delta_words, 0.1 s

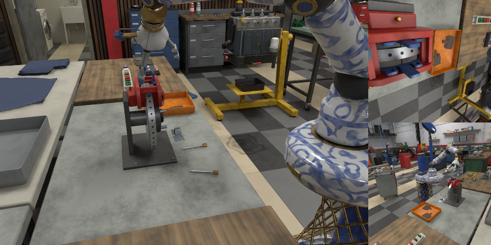R -104 209 835, -15 78 61, 30 -55 78, 142, tips 0 -82 146, 71 41 147, -71 41 147. Base. Camera 1318, 0 46 89, 100 1 0

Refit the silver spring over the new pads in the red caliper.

R right 1 away 1 tipaway 0t500503500i499499500m501499500 B500500500
